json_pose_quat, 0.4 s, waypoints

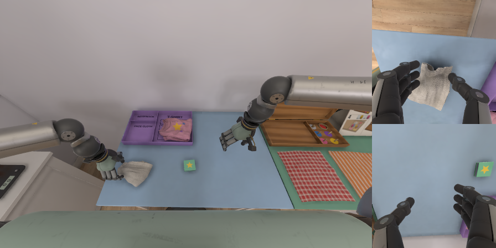R 422 -229 929, 0 8 -100, -12 99 8, 82, tips 0 -51 145, 23 49 147, 0 49 147, -23 49 147. L 339 332 830, 0 -7 -100, 100 -2 0, 59, tips 0 39 145, 23 -37 147, 0 -38 147, -23 -37 147. Base. Head 0 52. Camera 130 0 1453, 62 0 -79, 0 -100 0
{"right": {"position": [0.422, -0.229, 0.929], "rotation": [0.002, -0.059, 0.997, 0.039], "gripper": 0.082, "thumb": [0.000, -0.051, 0.145], "index": [0.023, 0.049, 0.147], "middle": [0.000, 0.049, 0.147], "ring": [-0.023, 0.049, 0.147]}, "left": {"position": [0.339, 0.332, 0.830], "rotation": [0.023, 0.713, 0.700, -0.024], "gripper": 0.059, "thumb": [0.000, 0.039, 0.145], "index": [0.023, -0.037, 0.147], "middle": [0.000, -0.038, 0.147], "ring": [-0.023, -0.037, 0.147]}, "base": [0.000, 0.000, 0.000], "head": [-0.002, 0.901]}

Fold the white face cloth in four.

{"right": {"position": [0.423, -0.229, 0.930], "index": [0.023, 0.050, 0.147], "middle": [0.000, 0.050, 0.147]}, "left": {"position": [0.341, 0.341, 0.862], "rotation": [0.065, 0.743, 0.664, -0.057], "gripper": 0.060, "index": [0.023, -0.038, 0.147], "ring": [-0.023, -0.038, 0.147]}}
